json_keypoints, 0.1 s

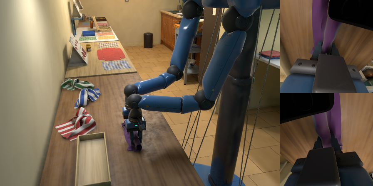R 475 -27 815, 1 0 -100, 100 -1 1, 31. L 477 103 818, 0 0 -100, -100 0 0, 31. Base. Camera 647 1065 1540, -18 -89 -42, -98 21 -2
{"right": {"points": [473.9, -26.8, 935.5, 450.0, -26.4, 815.2, 500.7, -27.1, 815.8]}, "left": {"points": [476.9, 103.0, 937.8, 451.3, 102.9, 817.8, 502.8, 102.7, 817.9]}, "base": [0.0, 0.0, 0.000]}

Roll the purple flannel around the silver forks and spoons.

{"right": {"points": [474.2, -26.8, 935.0, 450.7, -26.5, 814.8, 500.0, -27.0, 815.2]}, "left": {"points": [476.9, 103.1, 936.2, 451.5, 102.9, 816.2, 502.3, 102.8, 816.2]}, "base": [-0.1, 0.0, 0.000]}
